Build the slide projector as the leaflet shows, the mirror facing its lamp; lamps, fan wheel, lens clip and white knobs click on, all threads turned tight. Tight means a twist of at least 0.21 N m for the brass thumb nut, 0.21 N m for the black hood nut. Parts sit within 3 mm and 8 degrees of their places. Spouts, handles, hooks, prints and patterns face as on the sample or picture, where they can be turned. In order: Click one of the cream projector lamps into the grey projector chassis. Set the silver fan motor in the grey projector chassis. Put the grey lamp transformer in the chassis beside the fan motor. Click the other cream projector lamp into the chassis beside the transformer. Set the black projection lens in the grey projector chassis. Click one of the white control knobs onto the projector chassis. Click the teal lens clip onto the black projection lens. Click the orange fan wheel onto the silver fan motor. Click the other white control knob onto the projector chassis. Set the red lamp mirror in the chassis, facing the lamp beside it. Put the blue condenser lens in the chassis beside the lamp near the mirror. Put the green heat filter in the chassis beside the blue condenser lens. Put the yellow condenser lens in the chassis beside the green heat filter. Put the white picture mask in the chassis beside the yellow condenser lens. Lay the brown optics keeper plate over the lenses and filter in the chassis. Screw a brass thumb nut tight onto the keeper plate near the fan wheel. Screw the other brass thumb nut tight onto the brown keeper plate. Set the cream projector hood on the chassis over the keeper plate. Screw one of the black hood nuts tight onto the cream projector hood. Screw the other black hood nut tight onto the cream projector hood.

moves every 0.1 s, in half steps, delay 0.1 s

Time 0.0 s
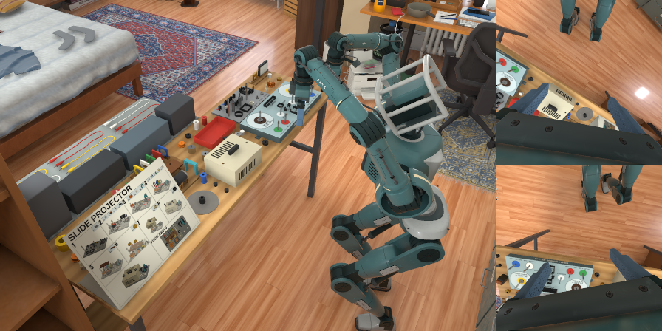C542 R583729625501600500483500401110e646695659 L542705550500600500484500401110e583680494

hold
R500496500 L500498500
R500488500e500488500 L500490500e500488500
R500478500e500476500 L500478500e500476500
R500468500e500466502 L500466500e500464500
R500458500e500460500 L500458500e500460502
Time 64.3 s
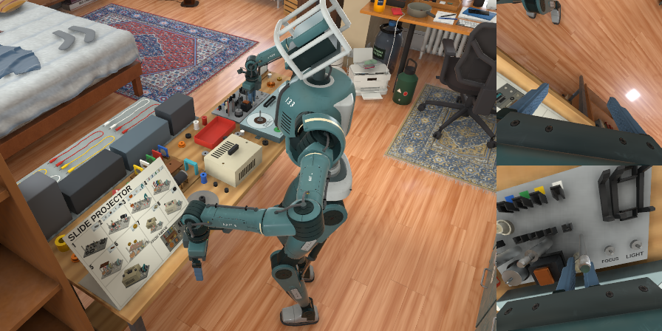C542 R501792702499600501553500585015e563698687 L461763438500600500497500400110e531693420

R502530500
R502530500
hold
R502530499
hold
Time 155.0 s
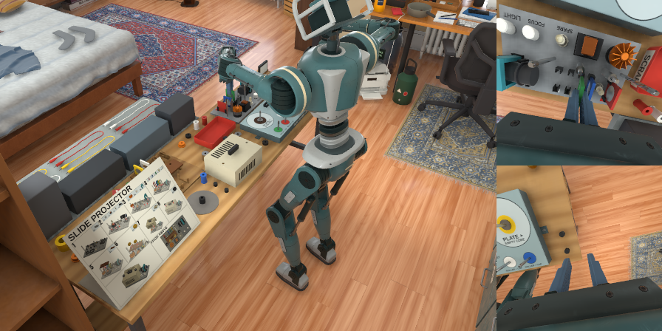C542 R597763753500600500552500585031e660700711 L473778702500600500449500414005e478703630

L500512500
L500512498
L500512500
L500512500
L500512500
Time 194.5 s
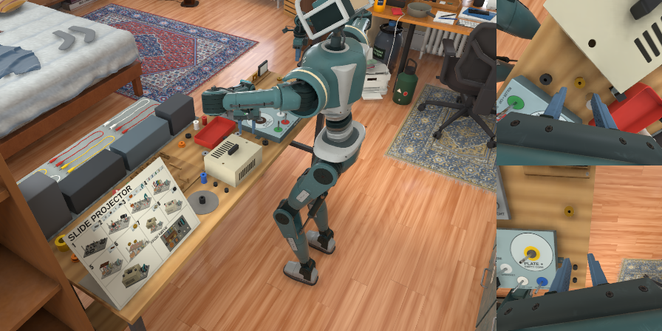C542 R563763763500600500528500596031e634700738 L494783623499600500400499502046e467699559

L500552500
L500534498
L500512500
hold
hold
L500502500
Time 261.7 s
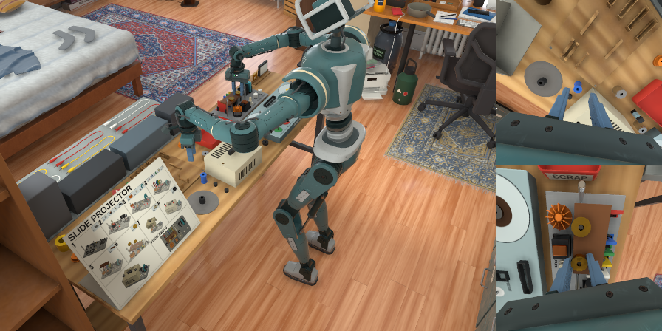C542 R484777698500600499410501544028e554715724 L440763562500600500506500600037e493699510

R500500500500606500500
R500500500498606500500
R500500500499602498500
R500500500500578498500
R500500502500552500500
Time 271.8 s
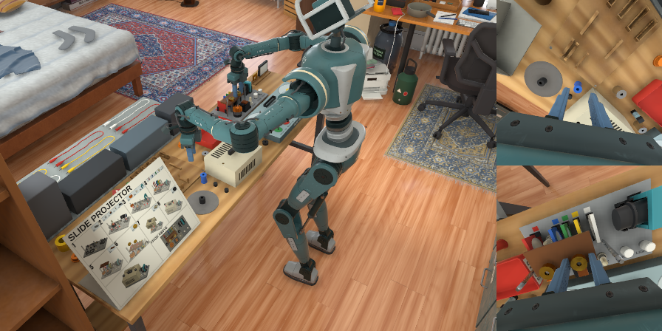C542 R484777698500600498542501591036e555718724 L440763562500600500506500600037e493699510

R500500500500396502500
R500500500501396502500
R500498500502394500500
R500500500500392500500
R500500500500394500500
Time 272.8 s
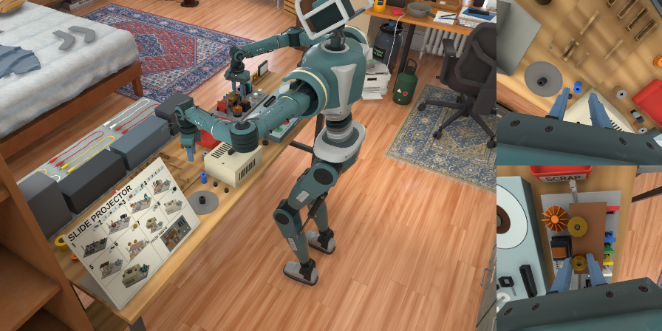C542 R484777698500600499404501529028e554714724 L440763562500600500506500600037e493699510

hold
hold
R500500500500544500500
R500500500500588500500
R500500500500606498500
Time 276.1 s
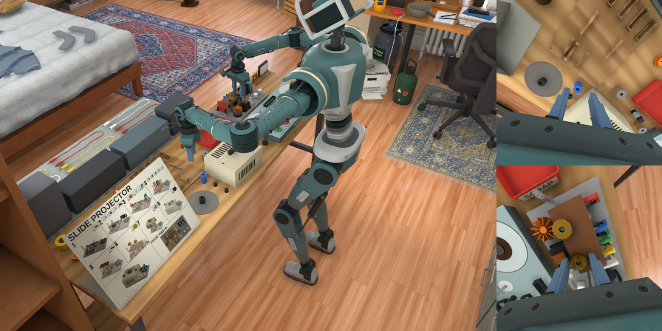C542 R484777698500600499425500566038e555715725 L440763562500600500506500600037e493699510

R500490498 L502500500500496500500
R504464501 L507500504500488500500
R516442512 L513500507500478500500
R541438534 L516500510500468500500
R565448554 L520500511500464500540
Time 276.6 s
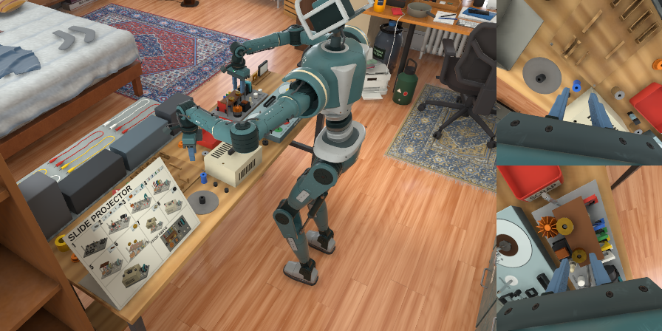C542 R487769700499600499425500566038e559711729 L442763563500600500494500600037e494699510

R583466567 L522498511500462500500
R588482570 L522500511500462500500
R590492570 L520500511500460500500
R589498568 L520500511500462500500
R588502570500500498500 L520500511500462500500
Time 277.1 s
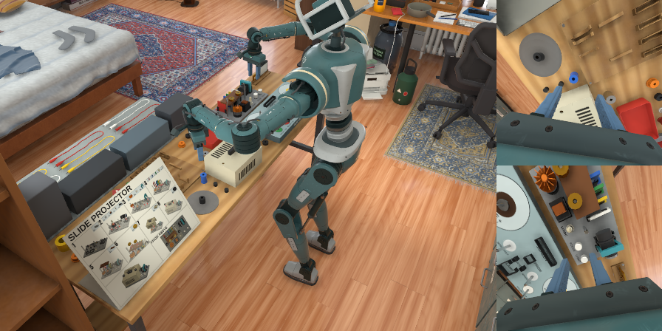C542 R509762718499600499425500566038e584708741 L448763567500600500460500591071e495699509

R588502570 L520500511500462500500
R588502570500498498500 L522500513500462498500
R588502570 L522500513500462498500
R590502572 L520500511500460500500
R588500570 L520500511500462500500
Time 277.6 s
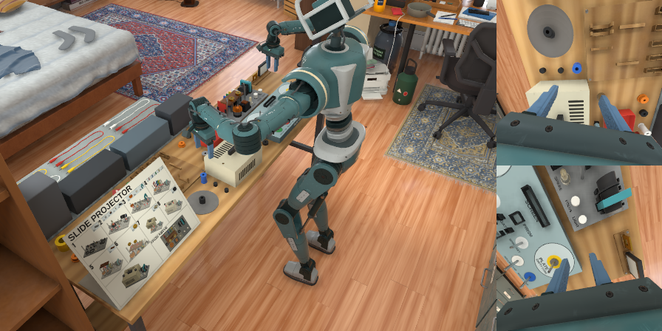C542 R532763737500600499425500566038e610705744 L453763570500600500430500572077e496699509

R589502568 L520500511500462500500
R588502570 L520500511500462500500
R588502572502500499500 L520500511500460500500
R583500567 L522500513500462500500
R566500552 L520500511500462500500
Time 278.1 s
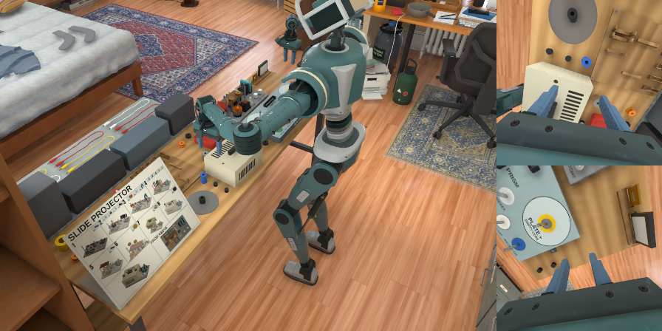C542 R556763756500600500425500566038e630702740 L458763573500600500409500542077e496699508

R545500535 L520500511500462500500
R523502518 L520500511500460500500
L520500511500462500500
L520500511500462498500
L522500511500462498500
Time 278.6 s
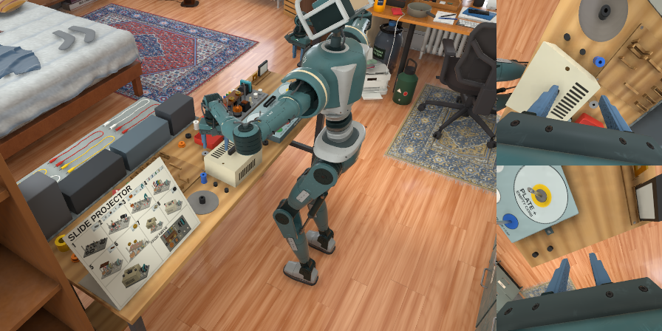C542 R564763763500600500425500566038e634701738 L464763576499600500400499508077e496699508

L522500513500462500500
L520502513500462500500
L520502511500462500500
L520500511500462500500
L520500511500462500500
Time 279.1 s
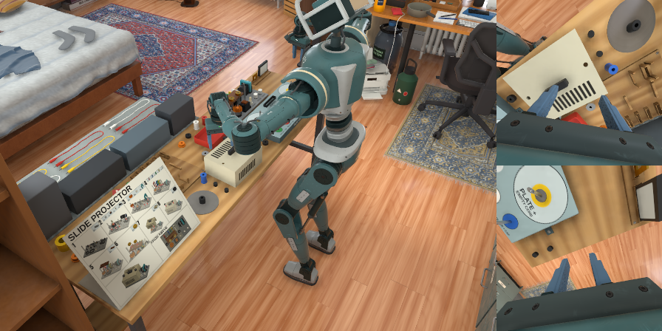C542 R563763763500600500425500566038e634701738 L469763579499600500404499472077e495699509

L520502511500462500500
L522502511500462500500
L522502511500460500500
L520502511500460500500
Re500502500 L520502511500462498500e492494506
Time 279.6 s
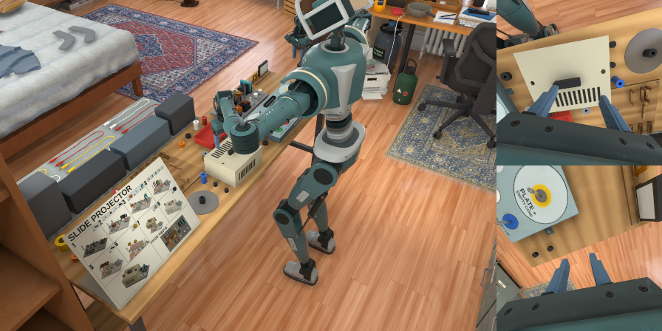C542 R563763763500600500425500566038e634701738 L474764582499600500418499443077e494700510

L520504511500462498500
R500500500 L518506510500466500500
L515510508500474500500
L509510504500482500500
L506508501
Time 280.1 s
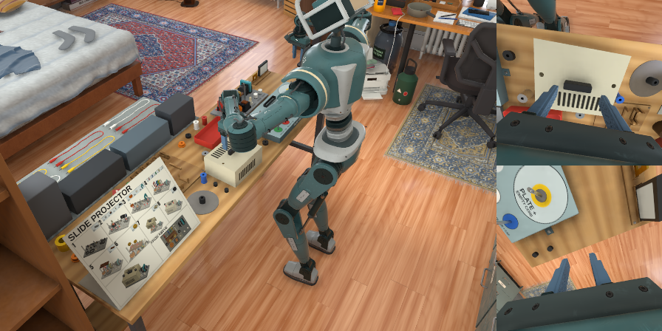C542 R563763763500600500425500566038e634701738 L479766585499600500441499419077e492699512

hold
hold
L500516500
L500532500
L500540500
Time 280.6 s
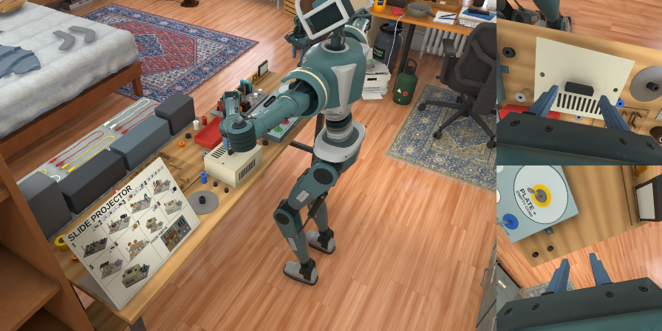C542 R563763763500600500425500566038e634701738 L480769585499600499443499418077e491700513

L500534500
L500520500
hold
hold
L500500500500500500460
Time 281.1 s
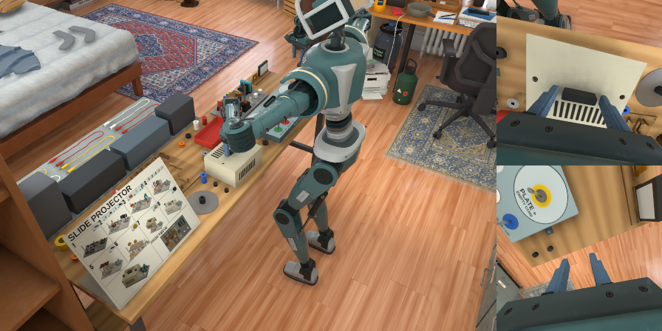C542 R563763763500600500425500566038e634701738 L480774585499600499443499418077e490701513

L500500500500500500460
L500500500500500500460
L500500500500500500460
L500500500500500500490
L500500500500500500490
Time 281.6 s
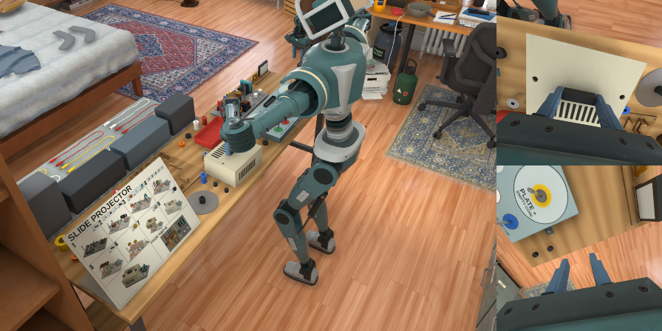C542 R563763763500600500425500566038e634701738 L480774585499600499443499418059e490701513

L500500500500500500490
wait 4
L500472502
L501442506
L504418528500498500500
L511412552
L513422577
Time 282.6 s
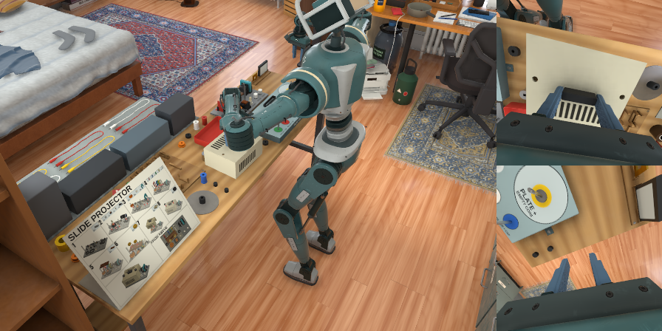C542 R563763763500600500425500566038e634701738 L481759591500600499444499417059e487699517

L515442594e433474593
L515458604500498500500
L512466608
L512472609502498500500
L509476611502498500500
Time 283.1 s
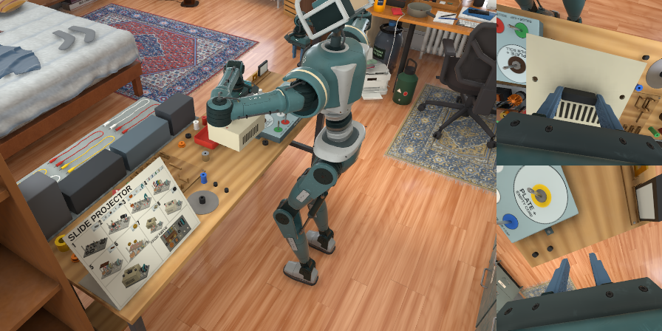C542 R563763763500600500425500566038e634701738 L484748618500600499445499417059e470693545

L507476612
L505478612500498500500e487480616
L501478611e497480610
L498476613502498500500e506484608
L497476612502498500500e513488604
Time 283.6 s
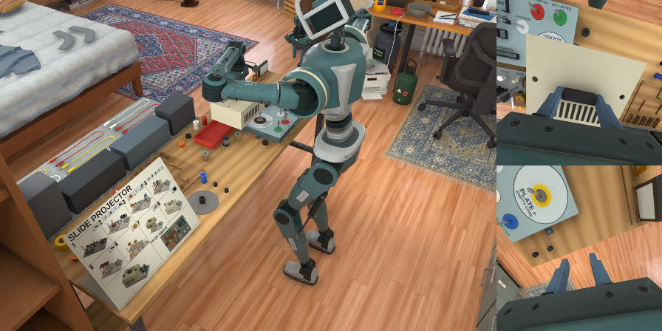C542 R563763763500600500425500566038e634701738 L484742648500600499446499416059e467689576

L495478612e521488603
L491480611501498502500
L486484612
L484490613502498500500
L483506609502498500500
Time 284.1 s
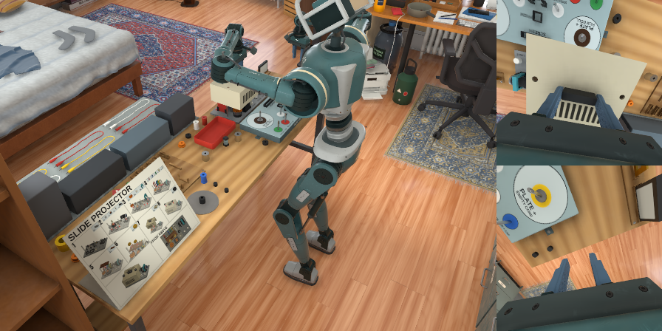C542 R563763763500600500425500566038e634701738 L482738675500600499448499415059e473687599

L482534596
L484564576
L488590542e529546542
L492602515e511548515
L494592499e501544504
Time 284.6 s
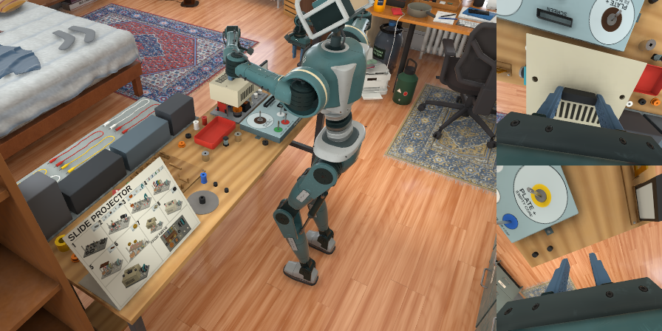C542 R563763763500600500425500566038e634701738 L479756695500600500449500414059e486697621

L497568497
L499534498
hold
hold
hold
L500498500
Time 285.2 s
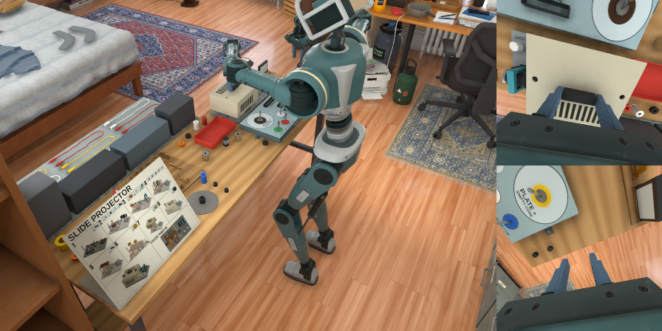C542 R563763763500600500425500566038e634702738 L479765695500600500448500414059e486702621

L500502500
L500508500
L500510500
L500510500
L500510500
L500510500
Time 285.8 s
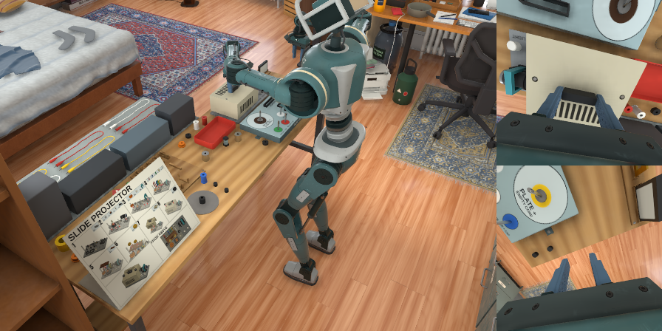C542 R563763763500600500425500566038e634702738 L478768695500600500449500414059e486704621

L500510500
L500508500
L500506500
L500504500
hold
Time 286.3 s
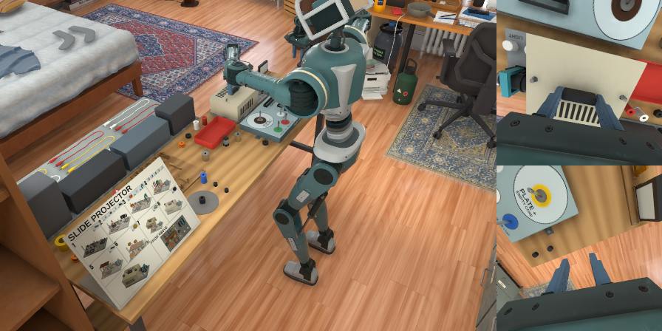C542 R563763763500600500425500566038e634702738 L478770695500600500448500414059e487705621

hold
L500498500
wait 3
L500500500500500500510
L500500500500500500508
hold
hold
L500496500
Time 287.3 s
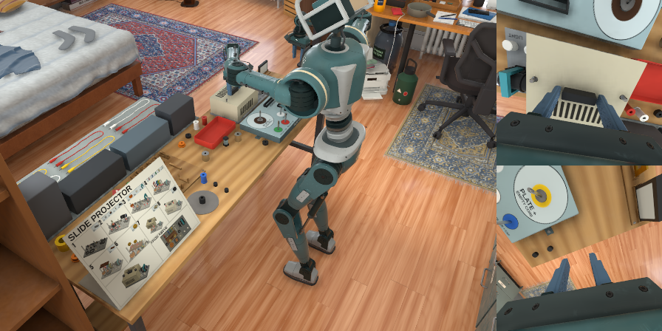C542 R563763763500600500425500566038e634702738 L478770695500600500449500414067e487705621

L500474500
L495454495
L467458476
L437480453500498500478
L418500440
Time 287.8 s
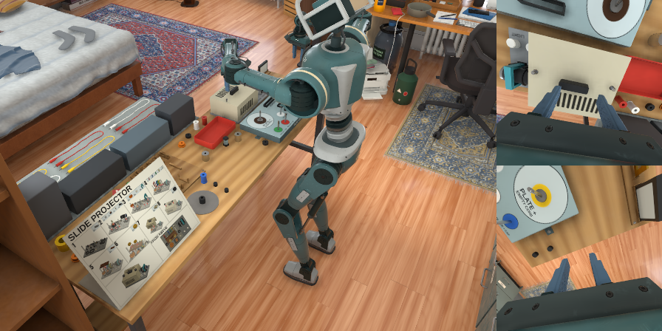C542 R564763763500600500425500566038e634702738 L472763690500600500449500414067e482702616

L415514433e460502443
L419520432e465502440
L418522428e467506439
L423524427498502500500e474510443
L424526423e478510446
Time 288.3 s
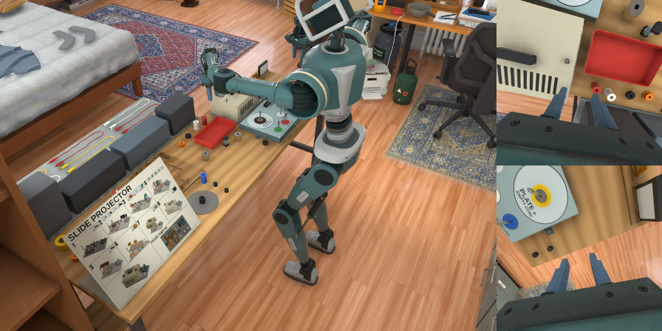C542 R563763763500600500425500566038e634702738 L452767673500600500449500414045e474702603

L428526422
L430530420
L432534421
L436538421
L443550425500500500500
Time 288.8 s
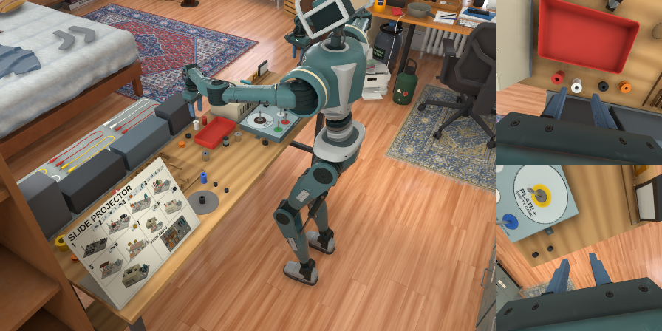C542 R563763763500600500425500566038e634701738 L432776649500600499448499414045e469707585

L454560434
L470562454e500524484
L485552478
L496532493
L500510500
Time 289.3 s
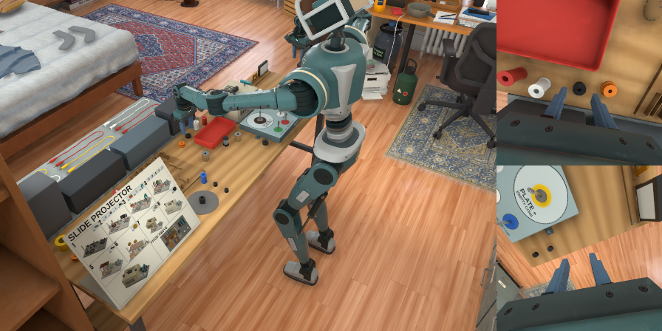C542 R563763763500600500425500566038e634701738 L425790638500600499448499414045e469714581

hold
hold
L500514502
L500530502
L500536500
L499530498
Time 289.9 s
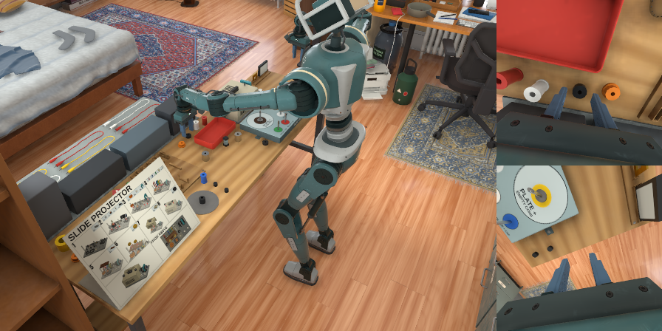C542 R563763763500600500425500566038e634701738 L425794638500600499448499414045e470717583

L500518500
hold
hold
L500500500500500500460
L498500500500500500460
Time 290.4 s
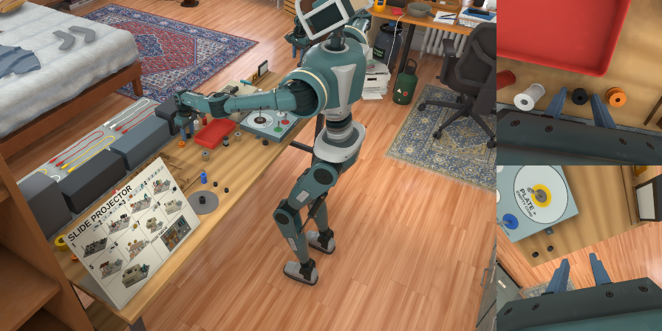C542 R563763763500600500425500566038e634701738 L425797638500600499448499414045e470718584

L500500500500500500460
L500500500500500500466
hold
hold
hold
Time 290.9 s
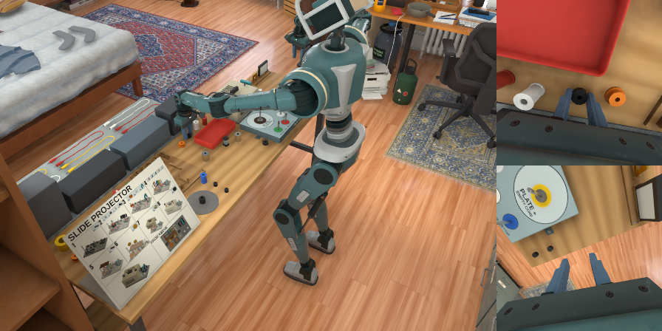C542 R563763763500600500425500566038e634701738 L425797638500600499448499414027e470718584

hold
L502474500
L504448501500498500500
L514426511500490500500
L528420521500480500500e490452483
L542430532500474500500
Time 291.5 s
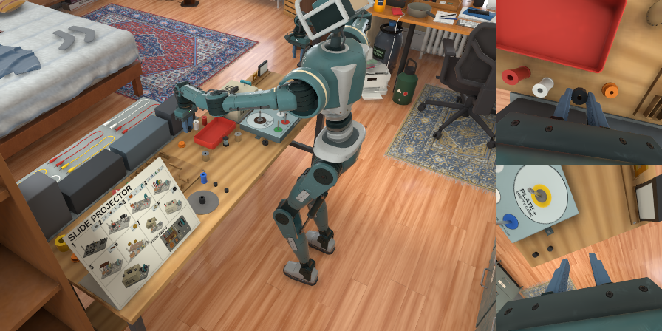C542 R563763763500600500425500566038e634701738 L428783641499600499455499411027e468710580

L549446538500468498500
L554462543500466498500
L554468543500464500500
L552476543500464500500
L552480541500464498500e503484523
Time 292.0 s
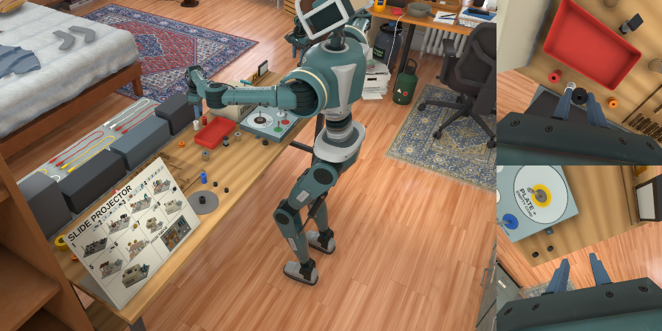C542 R563763763500600500425500566038e634701738 L441772652500600499484499401027e468705583

L554484541500466498500e504486528
L552484541500466500500
L552484543500464500500
L552486543500464500500
L552486543500464500500
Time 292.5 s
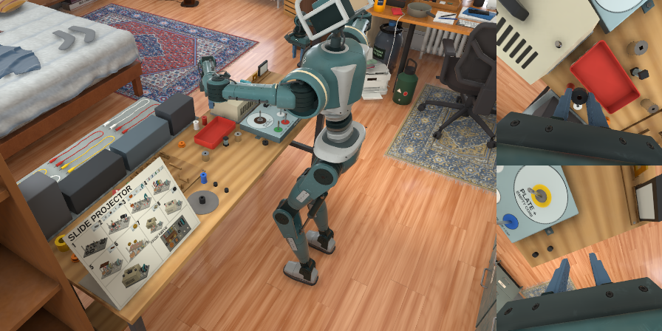C542 R563763763500600500425500566038e634702738 L454769662500600500514500401027e469703589

L552486541500466500500
L552488541500466500500
L548490540500466498500
L539496534500472498500e513494532
L528504521500482500500
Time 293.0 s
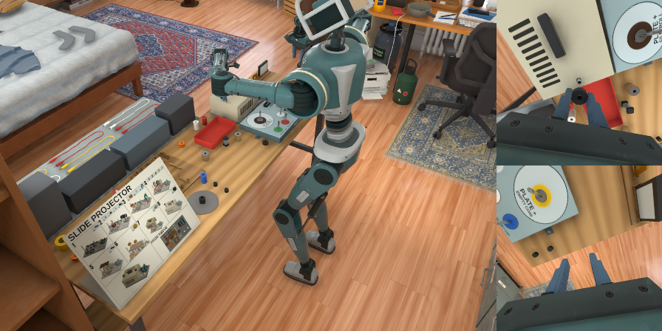C542 R563763763500600500425500566038e634702738 L468766674501600499546499411027e473702600

L514504511
hold
hold
L500500500500498500500
hold
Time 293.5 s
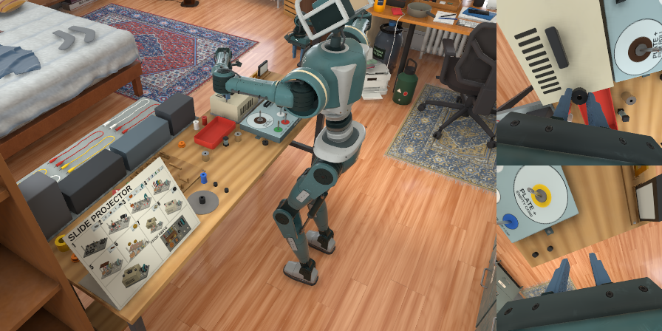C542 R563763763500600500425500566038e634701738 L470766676500600500549499413027e474702602

L500500500500500500500
hold
L499506498
L499514498
L500518500
L502518500
